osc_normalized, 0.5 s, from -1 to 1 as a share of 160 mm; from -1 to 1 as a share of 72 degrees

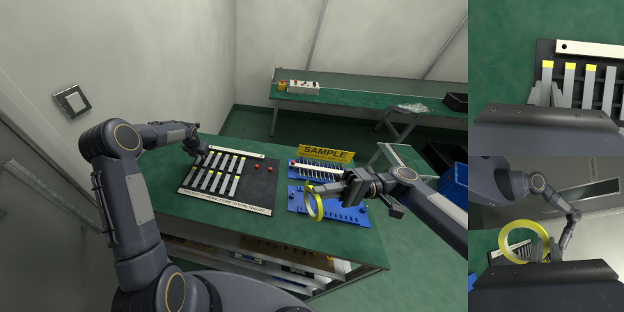R 366 -138 234, -32 94 -10, 7 13 99, 12. L 618 334 24, 33 -1 -94, -3 -100 0, 19. Base. Camera 53 19 635, 69 17 -70, 24 -97 0

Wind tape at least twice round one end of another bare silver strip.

[0.000, 0.000, 0.000, 0.000, 0.000, 0.000, 1.00, -0.008, -0.013, 0.096, 0.000, -0.003, 0.001, 0.38, 0.000, 0.000, 0.000]
